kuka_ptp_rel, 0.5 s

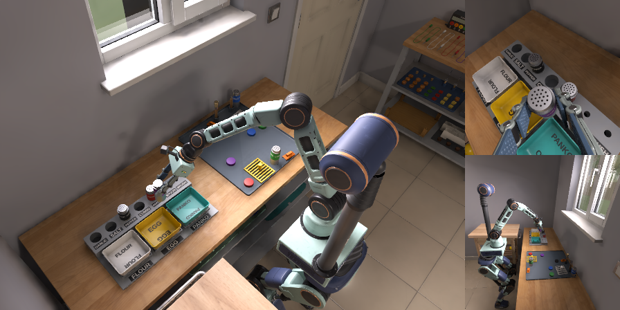R joints 1 27 30 104 22 22 -55, 560 329 186, 32 53 -79, 85 -52 -1, 41. Torso joints 309. Base. Camera -187 792 1364, 42 -50 -76, -74 -67 4

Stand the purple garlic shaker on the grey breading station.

PTP_REL {A1 -29.21, A2 6.68, A3 -21.22, A4 -18.32, A5 -10.69, A6 3.15, A7 29.93}
GRIP(32.3)
